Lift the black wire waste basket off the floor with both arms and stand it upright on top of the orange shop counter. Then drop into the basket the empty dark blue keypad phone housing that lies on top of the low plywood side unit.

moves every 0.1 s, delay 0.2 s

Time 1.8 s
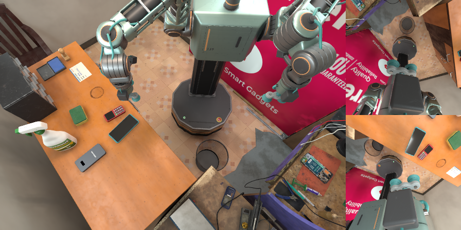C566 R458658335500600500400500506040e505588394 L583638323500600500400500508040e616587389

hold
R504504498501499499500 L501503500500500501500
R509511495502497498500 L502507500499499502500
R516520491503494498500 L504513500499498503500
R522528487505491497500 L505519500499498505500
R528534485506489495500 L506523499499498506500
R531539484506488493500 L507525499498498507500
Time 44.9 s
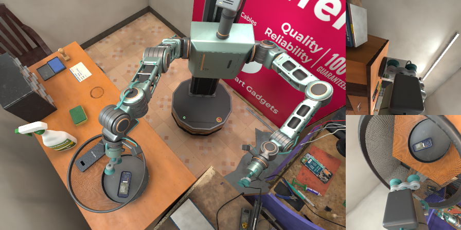C566 R450660274482581444526558577040e484650373 L569702261430495429506400501040e658682352

R542477516
R544486518500500500500
R539493523
R532497526
R522499522
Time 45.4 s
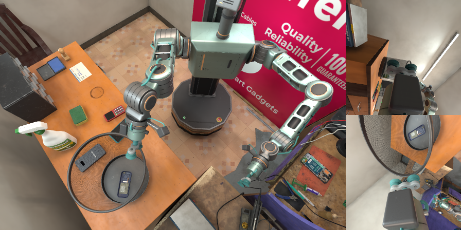C566 R471647283482580444525559576040e495637383 L569702261430495429506400501040e658682352

R514500516
R507501508
hold
R500500500
hold
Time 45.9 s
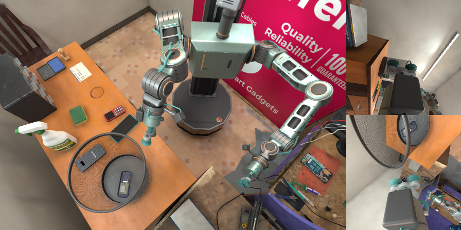C566 R480646292482581444525559576040e497628396 L569702261430495429506400501040e658682352

hold
hold
hold
hold
hold
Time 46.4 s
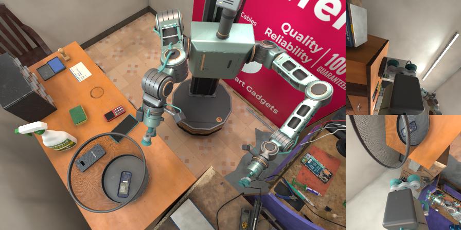C566 R480646292482581444525559577040e497628396 L569702261430495429506400501040e658682352

hold
hold
hold
hold
hold
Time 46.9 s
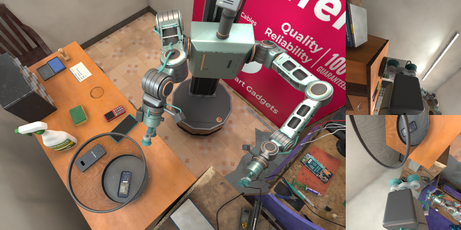C566 R480646292482581444525559577040e497628396 L569702261430495429506400501040e658682352

done
